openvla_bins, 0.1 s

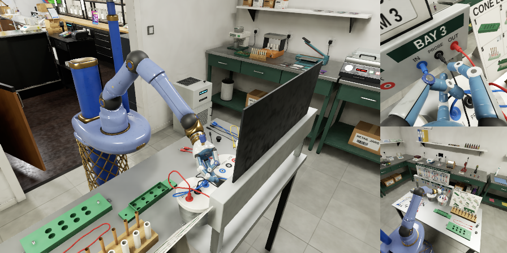R 90 178 828, 36 78 -51, -77 55 31, 25, tips 0 28 102, 15 8 147, -14 8 147. Base. Camera 794, 2 -86 -51

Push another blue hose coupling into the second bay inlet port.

122 123 135 146 147 120 47 128 128 128 128 128 128 128 128 128 128 128 128
